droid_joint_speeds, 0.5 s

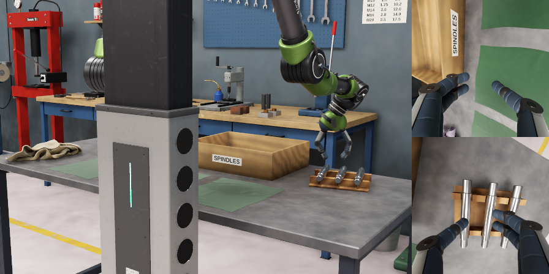R joints 4 25 58 31 -100 59, 588 -206 95, 6 -6 -100, 45 -89 8, 42, tips 0 -30 145, 12 29 147, -12 29 147. L joints 6 -27 121 -2 -107 -6, 324 244 136, 45 1 -89, -89 0 -45, 39, tips 0 29 146, 12 -28 146, -12 -28 146. Torso joints 839. Base. Camera -1058 -889 458, 79 59 -17, 60 -80 0

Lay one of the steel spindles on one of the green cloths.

[-0.02, -0.14, 0.19, 0.16, 0.06, 0.31, 0.66, 0.000, 0.000, 0.000, 0.000, 0.000, 0.000, 0.000, 0.000, 0.000, 0.11, -0.32, 0.07, -0.03, 0.15, -0.10, 0.68, 0.000, 0.000, 0.000, 0.000, 0.000, 0.000, 0.000, 0.000, 0.000, 0.000, 0.000, 0.000, 0.000]
